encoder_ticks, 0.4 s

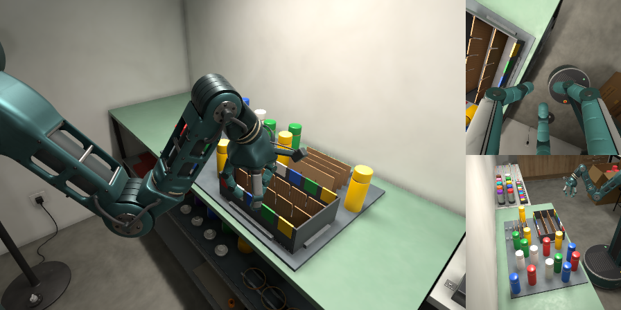R joints 35 29 121 24 -110 162, 456 -206 267, 5 0 -100, -100 0 -5, 39, tips 0 -28 153, 24 14 152, -24 14 153. Torso joints 695. Base. Camera 153 -521 632, 53 67 -52, 78 -62 0
2443,2374,3420,2322,795,3889,39,0,-28,153,24,14,152,-24,14,153,695,0,0,2048

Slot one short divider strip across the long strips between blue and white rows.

2440,2375,3416,2318,798,3888,38,0,-28,153,24,14,153,-24,14,153,695,57,0,2050
